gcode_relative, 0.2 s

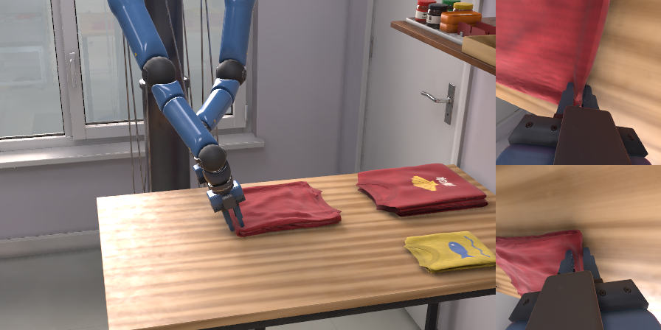R 589 -47 21, 5 30 -95, -16 -94 -30, 20. L 407 -14 22, 14 28 -95, -16 -94 -30, 20. Base. Camera 2166 -787 944, -83 41 -39, 44 90 1

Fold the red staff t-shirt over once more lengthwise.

T1 G91 G1 X0.6 Y2.2 Z0.4 A0.0 B0.0 C0.0 S18.3
T2 G91 G1 X0.3 Y2.2 Z1.0 A0.0 B0.0 C0.0 S18.3
